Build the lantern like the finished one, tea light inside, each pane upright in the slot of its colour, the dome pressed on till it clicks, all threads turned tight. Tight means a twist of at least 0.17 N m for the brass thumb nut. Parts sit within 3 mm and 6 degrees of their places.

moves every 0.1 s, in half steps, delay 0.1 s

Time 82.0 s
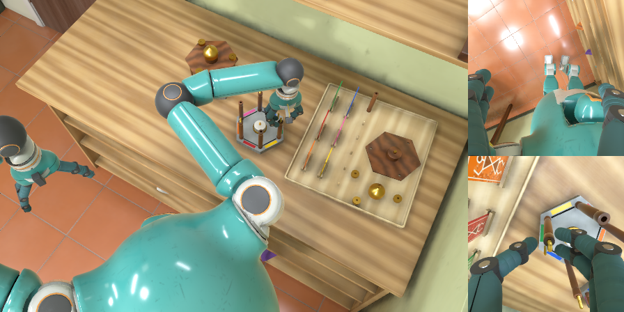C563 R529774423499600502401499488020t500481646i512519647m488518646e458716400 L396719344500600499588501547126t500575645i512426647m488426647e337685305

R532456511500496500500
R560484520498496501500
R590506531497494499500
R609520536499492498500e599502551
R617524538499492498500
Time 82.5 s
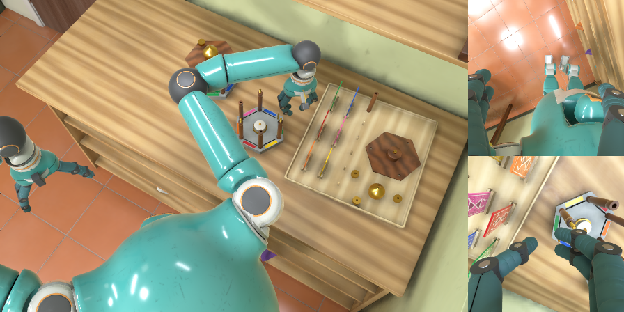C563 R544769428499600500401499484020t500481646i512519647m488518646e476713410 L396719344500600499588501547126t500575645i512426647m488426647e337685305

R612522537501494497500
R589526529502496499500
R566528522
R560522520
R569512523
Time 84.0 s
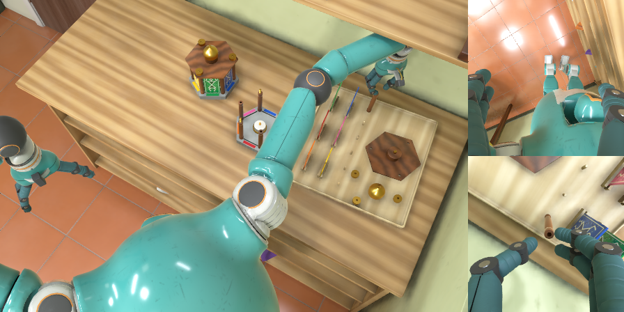C563 R606778449500600500402500480020t500481646i512519647m488518646e542721410 L396719344500600499588501547126t500575645i512426647m488426647e337686305

R500510500
R502518499
R500528500
R500534500
R500530500
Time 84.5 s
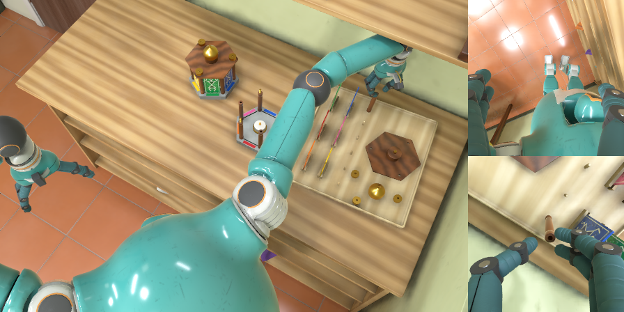C563 R606783449500600500402500480020t500481646i512519647m488518646e542724410 L396719344500600499588501547126t500575645i512426647m488426647e337686305

R500522500
hold
hold
R500500500
hold
Rt500505500i500496500m500497500
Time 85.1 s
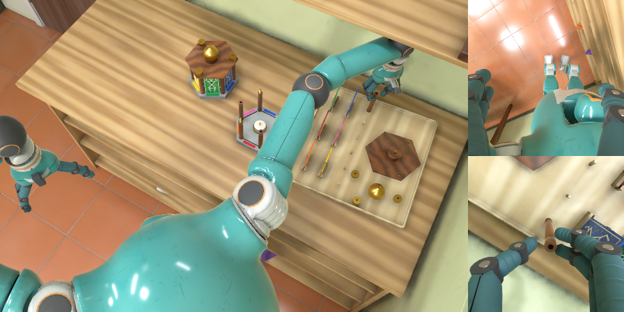C563 R606786449500600500402500480020t500481646i512519647m488518646e542726410 L396719344500600499588501547126t500575645i512426647m488426647e337685305

Rt500506500i500495500m500496500
Rt500506500i500495500m500496500
Rt500506500i500495500m500496500
Rt500506500i500495500m500496500
Rt500506500i500495500m500496500
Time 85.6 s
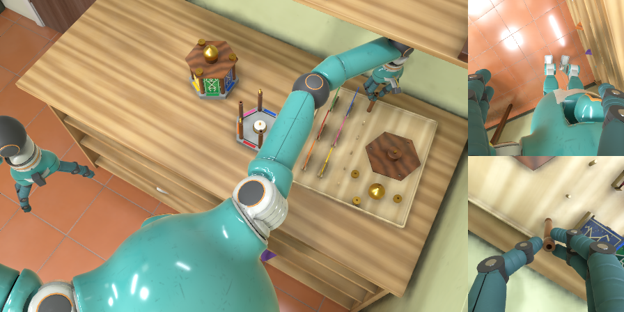C563 R606786449500600500402500480007t500489646i512512647m488513646e542726410 L396719344500600499588501547126t500575645i512426647m488426647e337686305

Rt500501500i500499500m500498500
Rt500504498i500497499m500498499
R500496500t500506497i500496498m500496498
R500480500
R500462500t500507497i500495498m500495498
R495458496
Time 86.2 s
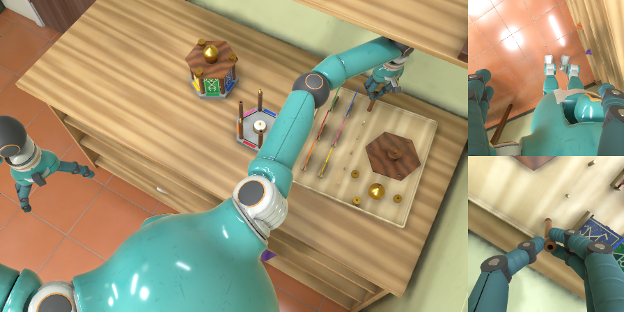C563 R606783449500600500402500480003t500491646i512511646m488513646e542724410 L396719344500600499588501547126t500575645i512426647m488426647e337686305

R487464486t500506498
R471480466t500504499i500498500m500496499
R453494447
R439500431499498498500t500504498
R430498420t500505498i500497499m500494498
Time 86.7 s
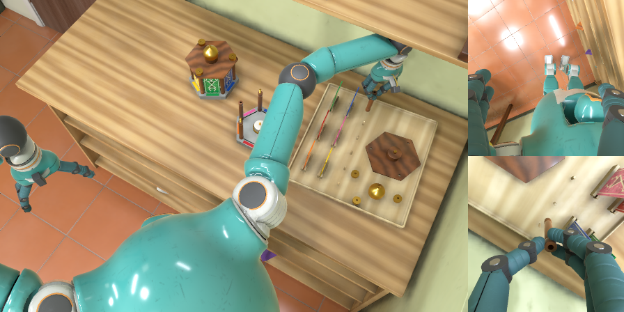C563 R599777440500600501402500480003t500491646i512510647m488513647e525719415 L396719344500600499588501547126t500575645i512426647m488426647e337686305

R436490426
R454478446t500505498
R468450461
R468416468
R466406473t500504498i500498499m500495498
